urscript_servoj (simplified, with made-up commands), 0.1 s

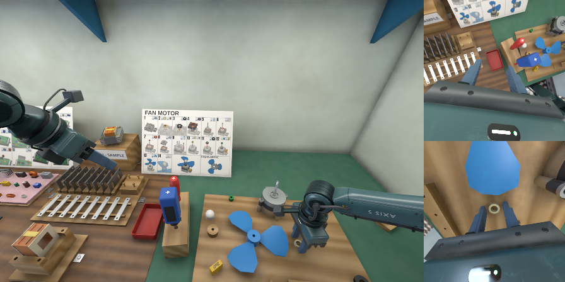R joints 77 51 -106 102 -104 67 -41, 425 -249 26, -1 -1 -100, 100 10 -1, 36. L joints 127 78 -115 121 96 -66 13, 446 288 312, 44 -25 -86, -50 -86 0, 56. Torso joints 436. Base. Camera 118 4 585, 84 4 -54, 5 -100 0
right: servoj([1.3440, 0.8920, -1.8508, 1.7740, -1.8227, 1.1709, -0.7149])
right: rq_move(172)
left: servoj([2.2179, 1.3573, -2.0027, 2.1172, 1.6676, -1.1572, 0.2343])
left: rq_move(125)
set_torso([0.436])
set_base([0.000, 0.000, 0.0000])

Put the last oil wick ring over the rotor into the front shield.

right: servoj([1.3451, 0.8905, -1.8524, 1.7743, -1.8263, 1.1750, -0.7117])
right: rq_move(218)
